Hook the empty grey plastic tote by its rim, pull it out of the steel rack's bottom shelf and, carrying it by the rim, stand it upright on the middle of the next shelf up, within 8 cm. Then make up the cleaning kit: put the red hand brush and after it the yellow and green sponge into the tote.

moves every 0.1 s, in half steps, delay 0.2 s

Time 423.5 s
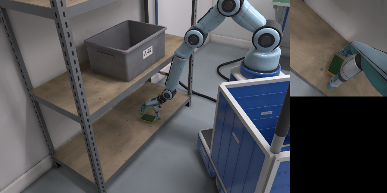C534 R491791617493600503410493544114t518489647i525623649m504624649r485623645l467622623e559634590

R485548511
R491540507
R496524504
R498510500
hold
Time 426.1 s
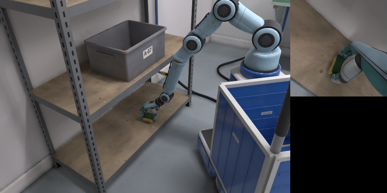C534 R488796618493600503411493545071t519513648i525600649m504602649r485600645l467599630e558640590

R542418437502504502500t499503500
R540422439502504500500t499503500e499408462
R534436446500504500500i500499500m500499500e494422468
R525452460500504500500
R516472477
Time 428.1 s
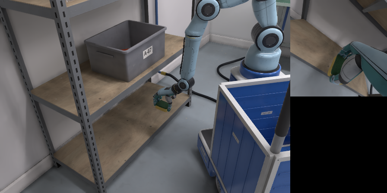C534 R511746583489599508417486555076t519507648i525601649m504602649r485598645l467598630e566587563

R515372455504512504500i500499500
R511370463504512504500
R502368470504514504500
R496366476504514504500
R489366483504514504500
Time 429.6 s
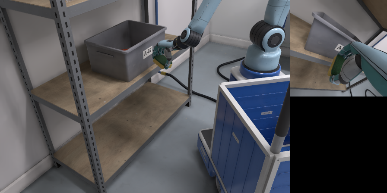C534 R509655568478595523442469575077t519507648i525601649m504602649r485598645l467598630e604524547

R461372507506516506500
R446382522506516506500
R431398536506516506500
R414418552503516508500
R404442564503516508500
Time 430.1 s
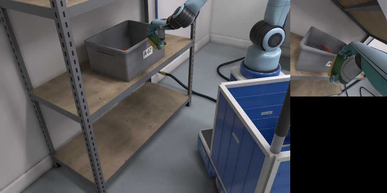C534 R501627570476593528453463581077t519507648i525601649m504602649r485598645l467598630e613515549

R397466573503514508500
R395490577501514508500
R395518577498516506500
R399544573494520504500
R414574562486526499500
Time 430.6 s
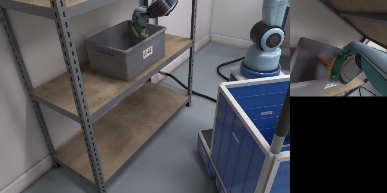C534 R479617585475591532465461585077t519507648i525601649m504602649r485598645l467598630e600517550

R431600549480528497500
R450618535474530494500
R462628524472530492500i500498500
R471630518470532492500
R477628516470530492500e416578524
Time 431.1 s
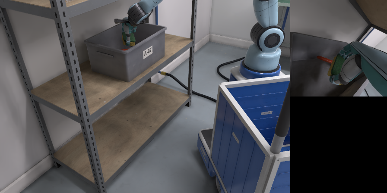C534 R463634596483595525481472594077t519507648i525601649m504602649r485598645l467598630e574529554

R487622515472528492500
R497610514474524492500
R509596515478520495500
R515580513480516495500
R519564511484512495500
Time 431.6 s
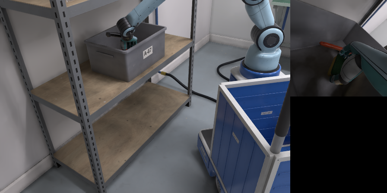C534 R459664599494600505504496600077t519507648i525601649m504602649r485598645l467598630e556545560

R517548509488508495500
R512528505
hold
R502502500
hold
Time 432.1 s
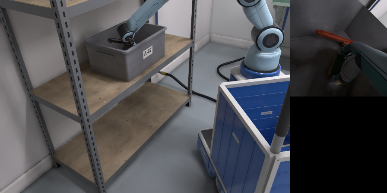C534 R463676601497600495511505599077t519507648i525601649m504602649r485598645l467598630e551551564

hold
Rt499504500i500499500r500498500
Rt499499501i500505501m500505500r500505501l500506499
Rt499490501i500513501m500513500r500515500l500513498
Rt499487500i500514500m501516500r500518499l500520495
Rt500489499i500512499m501512500r501517499
Rt500494499i500506499
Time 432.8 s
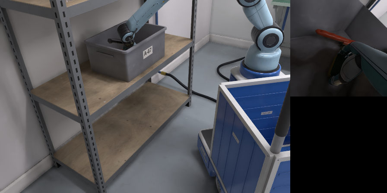C534 R463676601497600495511505599094t518500649i525611650m504611650r485608645l467608629e551551564

R500494500502500500500t500498500r500504500
R500478498508500501500
R496454496516498501500t500501500r500499500
R486424495524490504500
R480400493526482508500
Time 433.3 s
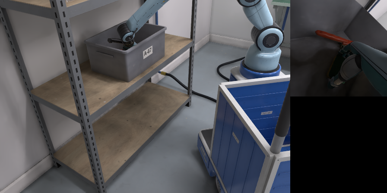C534 R463674601497600498511502599110t517491648i525619649m505619649r485621645l467619625e551550563

R485384489525474512500
R497376488523470514500
R513374485523468516500
R525374484523468516500
R537378480521468515500
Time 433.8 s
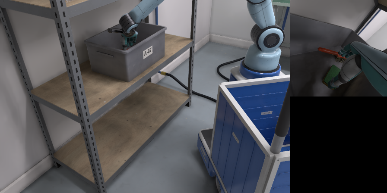C534 R460651600488598515495484599109t518492648i525619649m505619649r485620645l467619625e560540558

R546384475519470513500
R558390468517472511500
R569400461513474509500
R579412451510476505500
R588426442506480502500
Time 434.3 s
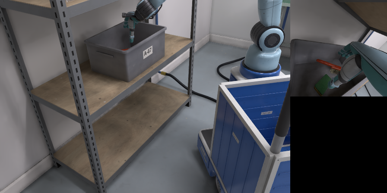C534 R469624595473593526475467591109t518492648i525619649m505619649r485620645l467619625e585523555

R594440436502484498500
R599450434500486496500
R599456434498486494500e620476498
R594462436498488494500
R580468445496490494500
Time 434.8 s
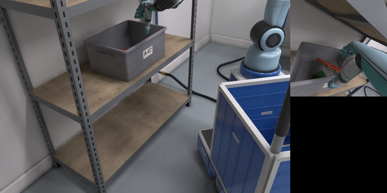C534 R487610583468591525463463585109t518492648i525619649m505619649r485620645l467619625e613513552

R559478460498492494500
R534488478498496496500
hold
hold
hold
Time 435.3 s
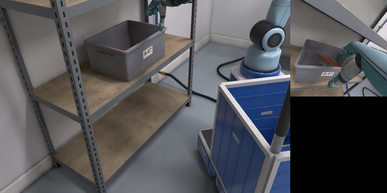C534 R503603572469592523456465582109t518492648i525619649m505619649r485620645l467619625e632510553

hold
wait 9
R500498498
hold
hold
hold
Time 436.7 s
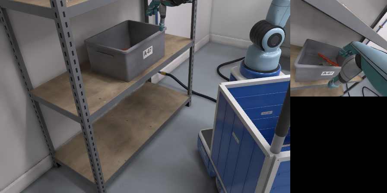C534 R503603572469593522456466583109t518492648i525619649m505619649r485620645l467619625e632509553

done
